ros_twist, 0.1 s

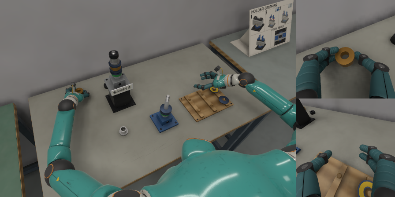R 571 -260 86, 64 54 -55, 65 -76 0, 67, tips 0 -43 145, 12 41 146, -12 42 147. L 719 391 20, 85 -12 -52, -24 -96 -16, 39, tips 0 29 145, 12 -24 145, -12 -30 146. Base. Camera -38 220 824, 60 -18 -78, -26 -96 3

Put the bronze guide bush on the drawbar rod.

right_twist: {linear: {x: 0.000, y: 0.000, z: 0.000}, angular: {x: 0.00, y: 0.00, z: 0.00}}
right_gripper: {position: 0.068}
right_thumb: {thumb_x: 0.000, thumb_y: 0.000, thumb_z: 0.000}
right_index: {index_x: 0.000, index_y: 0.000, index_z: 0.000}
right_middle: {middle_x: 0.000, middle_y: 0.000, middle_z: 0.000}
left_twist: {linear: {x: 0.009, y: -0.001, z: 0.081}, angular: {x: 0.00, y: 0.00, z: 0.00}}
left_gripper: {position: 0.022}
left_thumb: {thumb_x: 0.000, thumb_y: 0.000, thumb_z: 0.000}
left_index: {index_x: 0.000, index_y: 0.000, index_z: 0.000}
left_middle: {middle_x: 0.000, middle_y: 0.000, middle_z: 0.000}
cmd_vel: {linear: {x: 0.000, y: 0.000}, angular: {z: 0.00}}
